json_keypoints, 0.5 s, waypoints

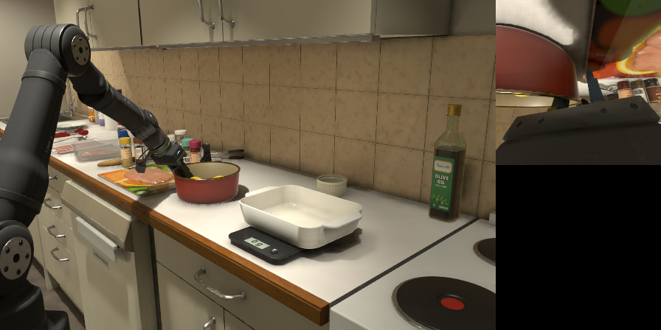R 197 693 46, 41 42 -81, -82 56 -13, 31. Camera 521 -623 430, -9 96 -26, 100 9 -2
{"arm": {"points": [148.2, 642.8, 143.4, 218.0, 679.0, 49.3, 176.1, 707.4, 42.9]}}

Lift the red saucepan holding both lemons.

{"arm": {"points": [149.8, 643.2, 141.1, 207.0, 688.0, 45.0, 190.6, 699.2, 42.5]}}
